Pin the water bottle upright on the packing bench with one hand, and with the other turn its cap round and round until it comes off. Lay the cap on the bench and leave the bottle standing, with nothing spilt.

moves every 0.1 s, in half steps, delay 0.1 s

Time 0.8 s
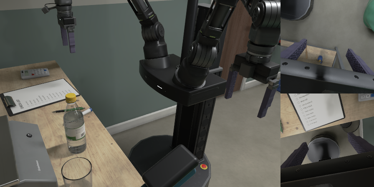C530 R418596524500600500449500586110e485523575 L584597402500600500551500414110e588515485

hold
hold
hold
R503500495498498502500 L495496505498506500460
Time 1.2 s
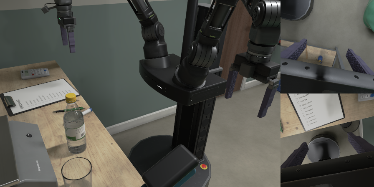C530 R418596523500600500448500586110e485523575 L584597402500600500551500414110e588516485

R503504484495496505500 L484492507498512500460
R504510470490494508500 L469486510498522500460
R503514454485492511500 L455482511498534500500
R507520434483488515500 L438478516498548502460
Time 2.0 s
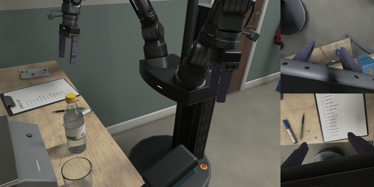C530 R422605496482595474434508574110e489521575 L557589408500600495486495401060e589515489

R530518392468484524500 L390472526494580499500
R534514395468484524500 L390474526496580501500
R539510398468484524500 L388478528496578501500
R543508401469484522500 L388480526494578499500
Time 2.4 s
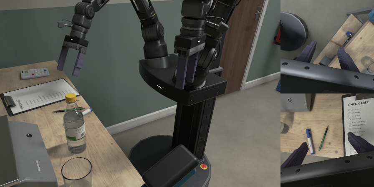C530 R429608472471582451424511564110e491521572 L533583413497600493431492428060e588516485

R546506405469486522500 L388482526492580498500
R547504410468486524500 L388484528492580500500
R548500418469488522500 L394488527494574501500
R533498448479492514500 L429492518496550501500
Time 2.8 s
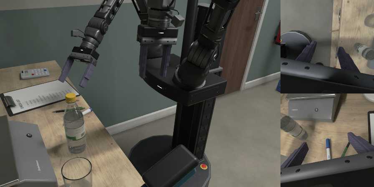C530 R439610452465564431416511553110e496522562 L508580419493599490402491480060e581518475

R517496479490496508500 L467496510498522502500
R507496493495498505500 L486496507498510502500
R507498493495498503500 L489498506498510502500
R508500491495498503500 L487498505498510502500
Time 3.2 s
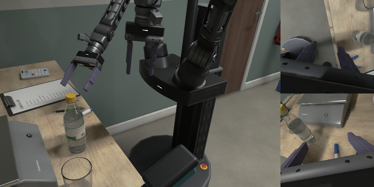C530 R441610448464558427414510550110e499522559 L503580420491599490401491494060e579518473

R508498491 L487498505498508500500e490498500
R507498493496500501500 L487498505500508500500e487498501
R507498493495498503500 L484496509498512500500
R507498493497498504500 L484496507498512500500
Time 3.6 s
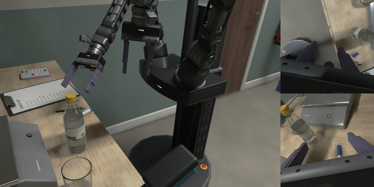C530 R443610446464556425413510549110e500522557 L499580421491599490400491501060e577518473

R507496493495498503500 L487496505498510500500
R507498493495498503500 L487498505498510500500
R507498493495498503500 L487498505498510500500
R507498493497500504500 L487496505500510500500
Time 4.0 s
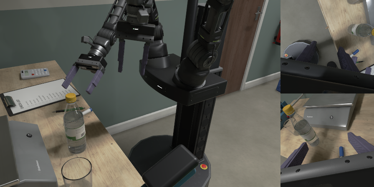C530 R444609443464553423413509548110e502522555 L496580421491599490401491509060e575518472

R507498493497500504500 L486496507500510500500
R507496493495498503500 L486498507498510500500
R511496486493498507500 L474498509496518501500
R530496463483494513500 L435496517494544501500
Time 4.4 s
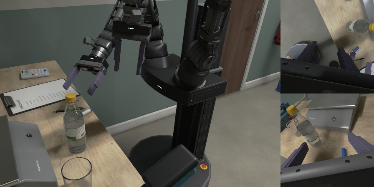C530 R446609441463549421412508547110e504523552 L492579422489599489402492519060e572519471

R546494446474490519500 L403496523492568498500
R545492448473492521500 L399500524490570498500
R539490459476494519500 L414500521490560498500e436514495
R531490470478494516500 L433498519492548500500e446512503
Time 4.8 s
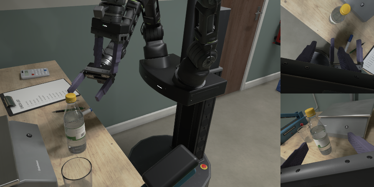C530 R455608429463528412408503540110e512528541 L471579426486599490423496564060e557522469

R521494480483496513500 L448498516494536501500e458510504
R513496488490498508500 L465500511496524501500e473508503
R507496493493498505500 L480500508498514502500e483504503
R504496499 L493498505
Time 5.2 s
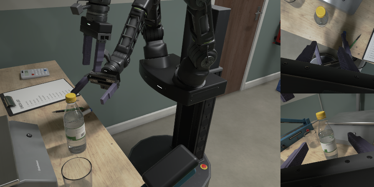C530 R458607426463518409407500537110e513532536 L463580428484598490438498578060e551523469

hold
hold
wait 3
R501496504 L503496505
hold
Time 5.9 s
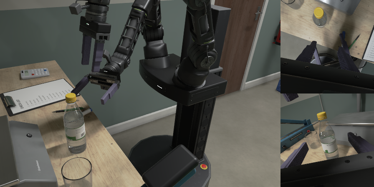C530 R458607426463517409407500537110e513532536 L463580429484598489438498578060e551523469

hold
R501498504
L499498504
R500500500
R499506494502500500500
R495514483
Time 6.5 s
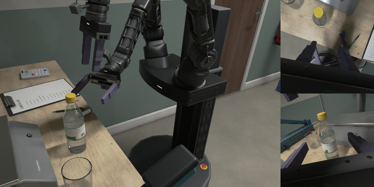C530 R458607425463517409407500537110e513533535 L463579429484598489438498578060e551523470

R488526467504500499500
R483536452507500497500
R479540443507500497500
R478538440507500497494
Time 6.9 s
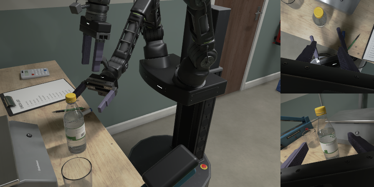C530 R455615414464522409407500537110e511541528 L463579429484598489438498578060e551523470

R478532440507500497500
R478526447507500497500
R482518458
R486510467502498498494
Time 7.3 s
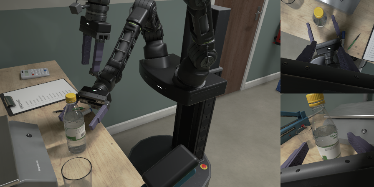C530 R450621403464526410407500537104e507551521 L463579429484598489438498578060e551523470

R492504480
R494500491502500500494
hold
R502498500500500500494
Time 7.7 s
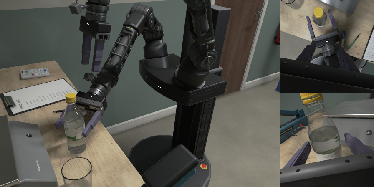C530 R448622398465528411407499537092e505554520 L463579429484598489438498578060e551523470

R502498502
R500498502500500500494
hold
R502498502500500500494
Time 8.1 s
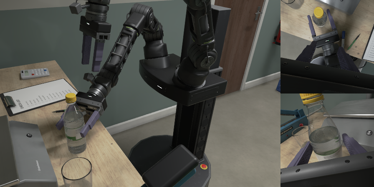C530 R448622398465528411407500537080e505554520 L463579429484598489438498578060e551523470

hold
R501496504500500500494
hold
R502498502500500500494
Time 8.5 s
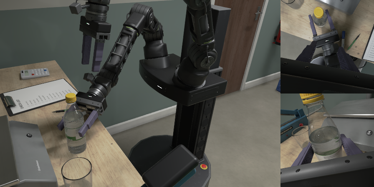C530 R448622398465528411407500537068e505554520 L463579429484598489438498578060e551523470

hold
R502498502500500500494
hold
hold
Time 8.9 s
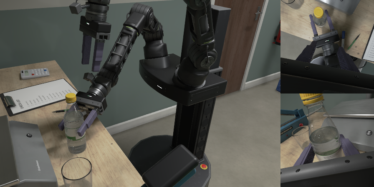C530 R448622398465528411407499537062e505554520 L463579429484598489438498578060e551523470

hold
R502494502498500500494
R502486502
R503484507
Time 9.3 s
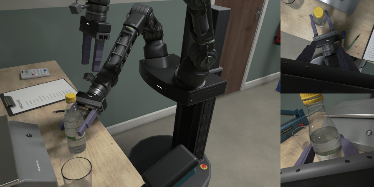C530 R448622398465528411407500537061e505554521 L463579429484598490438498578060e551523470

R507484516
R514488531
R519490545
R527494557e523464519
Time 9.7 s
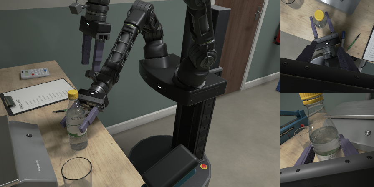C530 R451620403465528411407500537062e507548523 L463579429484598490438498578060e551523470

R531496566e526462522
R530496563
R525496558
R519500545
